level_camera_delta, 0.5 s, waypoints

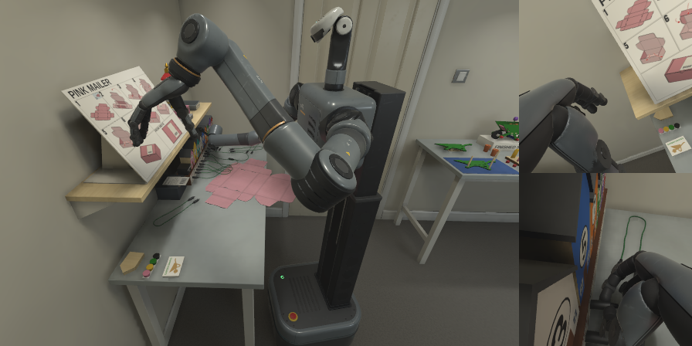R -333 717 1481, -48 88 0, 28 15 95, 0, tips 13 38 107, 25 57 111, 6 45 64, -14 43 57. L -215 220 549, 0 100 0, 99 0 16, 96, tips 17 13 122, 29 -106 123, 6 -107 125, -18 -107 121. Base. Camera 743, 0 51 86, 100 0 0

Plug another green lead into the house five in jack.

R501501499500499500506t505492501i500505498m500499511r500498509 L498500502 B500500500
